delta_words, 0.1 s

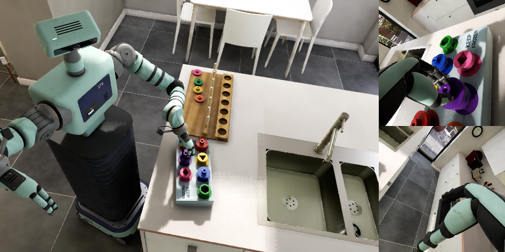R -318 657 288, 0 100 0, 89 0 -46, 81, tips 13 -10 103, 18 89 104, 3 90 105. L 62 1042 694, 1 100 0, -75 1 66, 14, tips 12 -25 104, 20 -50 106, 5 -52 105. Base. Camera 1160, 6 77 63, 100 -8 0

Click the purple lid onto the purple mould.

R right 0 L left 1 down 6 tipaway 0 close 14t501486496i498507498m500506497 B500500500
